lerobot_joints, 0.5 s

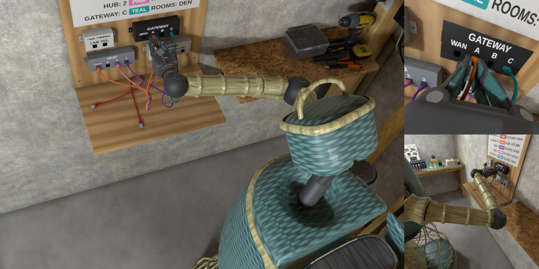R joints 67 26 106 109 -12 85 77, 879 18 1126, 99 -10 -9, -10 -99 1, 12. Torso joints 694. Base. Camera -175 522 2260, 45 -35 -82, -46 -88 12
{"j1.pos": 66.9, "j2.pos": 25.5, "j3.pos": 106.3, "j4.pos": 108.6, "j5.pos": -11.8, "j6.pos": 85.3, "j7.pos": 77.1, "grip.pos": 10, "t1.pos": 693.7, "forward.pos": 0.0, "left.pos": 0.0, "turn_left.pos": 0.0}

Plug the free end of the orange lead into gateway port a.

{"j1.pos": 67.0, "j2.pos": 25.4, "j3.pos": 106.4, "j4.pos": 107.7, "j5.pos": -11.8, "j6.pos": 84.5, "j7.pos": 77.5, "grip.pos": 0, "t1.pos": 693.7, "forward.pos": 0.1, "left.pos": 0.0, "turn_left.pos": 0.0}
